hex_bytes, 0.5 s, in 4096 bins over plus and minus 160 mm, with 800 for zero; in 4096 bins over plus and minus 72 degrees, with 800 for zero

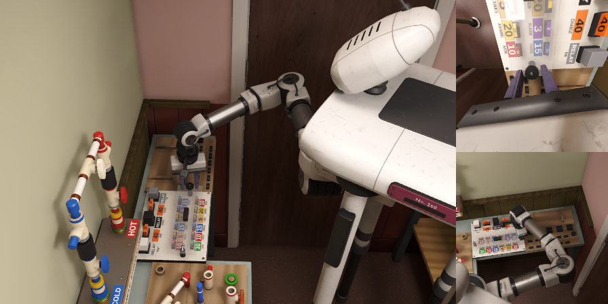R -115 1097 1077, 0 100 0, -99 0 -16, 36. Base. Camera 1156, 1 66 75, 100 -1 0

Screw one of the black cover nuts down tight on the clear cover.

8008008007FF7FF1B1AD3800800800
